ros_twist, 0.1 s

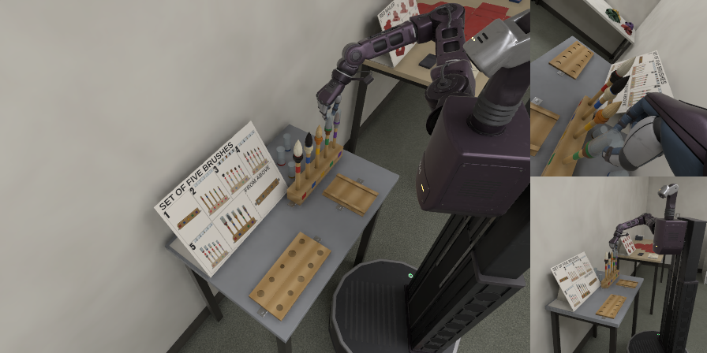R 348 -344 257, 0 0 -100, 68 74 0, 11, tips 13 22 104, 14 54 105, 5 37 56, -8 33 51, -18 33 46. Base. Camera 347 572 1058, 16 -61 -77, -98 -17 -7

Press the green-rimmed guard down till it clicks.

twist: {linear: {x: 0.000, y: 0.000, z: -0.020}, angular: {x: 0.00, y: 0.00, z: 0.00}}
gripper: {position: 0.000}
thumb: {thumb_x: 0.001, thumb_y: -0.020, thumb_z: 0.017}
index: {index_x: 0.000, index_y: 0.020, index_z: 0.010}
middle: {middle_x: 0.000, middle_y: 0.000, middle_z: 0.000}
ring: {ring_x: 0.000, ring_y: 0.000, ring_z: 0.000}
little: {little_x: 0.000, little_y: 0.000, little_z: 0.000}
cmd_vel: {linear: {x: 0.000, y: 0.000}, angular: {z: 0.00}}
